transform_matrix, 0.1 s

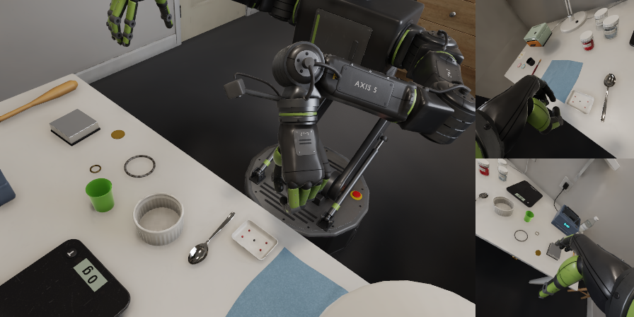R 542 -233 223, 0 0 -100, 100 0 0, 96, tips 15 -12 123, 21 106 124, 4 106 125, -13 107 122, -28 104 102. L 618 195 99, 5 -4 -100, -59 -81 1, 5, tips 18 -31 106, 19 -57 107, 6 -44 73, -10 -40 65, -21 -39 59. Camera 972 359 565, -57 -43 -70, -65 76 7
right matrix: 0.001 1.000 -0.003 0.542 1.000 -0.001 0.001 -0.233 0.001 -0.003 -1.000 0.223; gripper: 0.096; thumb: 0.015 -0.012 0.123; index: 0.021 0.106 0.124; middle: 0.004 0.106 0.125; ring: -0.013 0.107 0.122; little: -0.028 0.104 0.102
left matrix: 0.809 -0.586 0.049 0.618 -0.584 -0.810 -0.044 0.195 0.066 0.007 -0.998 0.099; gripper: 0.005; thumb: 0.018 -0.031 0.106; index: 0.019 -0.057 0.107; middle: 0.006 -0.044 0.073; ring: -0.010 -0.040 0.065; little: -0.021 -0.039 0.059

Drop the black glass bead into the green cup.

right matrix: 0.001 1.000 -0.002 0.542 1.000 -0.001 0.001 -0.233 0.001 -0.002 -1.000 0.224
left matrix: 0.894 -0.444 0.066 0.636 -0.442 -0.896 -0.047 0.184 0.080 0.013 -0.997 0.083; gripper: 0.004; thumb: 0.018 -0.032 0.106; index: 0.018 -0.060 0.108; middle: 0.006 -0.044 0.075; ring: -0.010 -0.040 0.066; little: -0.021 -0.039 0.060
